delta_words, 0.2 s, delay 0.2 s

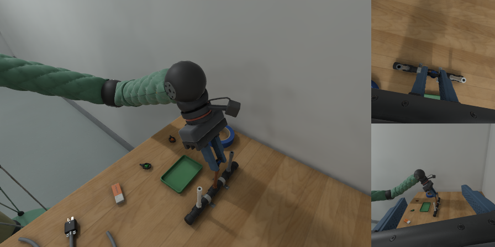R -110 116 -99, 45 7 89, 89 -8 -44, 110. L 70 382 302, 36 88 -32, -65 0 -76, 23. Camera 1337, -1 65 76, 100 2 0

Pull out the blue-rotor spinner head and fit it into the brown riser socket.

R right 0 tipaway 0 L left 1 down 10 tipaway 0 close 23
